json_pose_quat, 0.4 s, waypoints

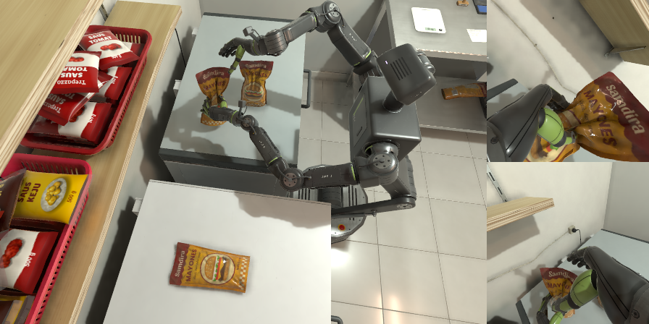R 647 -110 391, 62 33 -71, 47 -88 -1, 88, tips 15 -4 124, 21 98 126, 4 99 125, -12 99 122, -28 97 106. L 722 -83 202, 48 -87 -10, -87 -49 -1, 30, tips 8 -12 124, 21 -54 125, 4 -61 126, -12 -77 121, -28 -104 103. Camera 456 716 1177, 7 -46 -89, -99 -14 -1
{"right": {"position": [0.647, -0.110, 0.391], "rotation": [0.094, -0.899, -0.223, -0.366], "gripper": 0.088, "thumb": [0.015, -0.004, 0.124], "index": [0.021, 0.098, 0.126], "middle": [0.004, 0.099, 0.125], "ring": [-0.012, 0.099, 0.122], "little": [-0.028, 0.097, 0.106]}, "left": {"position": [0.722, -0.083, 0.202], "rotation": [0.337, 0.638, -0.379, 0.579], "gripper": 0.030, "thumb": [0.008, -0.012, 0.124], "index": [0.021, -0.054, 0.125], "middle": [0.004, -0.061, 0.126], "ring": [-0.012, -0.077, 0.121], "little": [-0.028, -0.104, 0.103]}}

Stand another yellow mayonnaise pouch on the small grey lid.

{"right": {"position": [0.647, -0.110, 0.392], "rotation": [0.093, -0.899, -0.223, -0.366], "thumb": [0.015, -0.005, 0.124], "ring": [-0.013, 0.099, 0.122]}, "left": {"position": [0.722, -0.083, 0.204], "rotation": [0.339, 0.638, -0.378, 0.579], "gripper": 0.012, "thumb": [0.015, -0.024, 0.123], "index": [0.021, -0.050, 0.124], "middle": [0.004, -0.057, 0.124], "ring": [-0.012, -0.076, 0.121], "little": [-0.028, -0.103, 0.104]}}
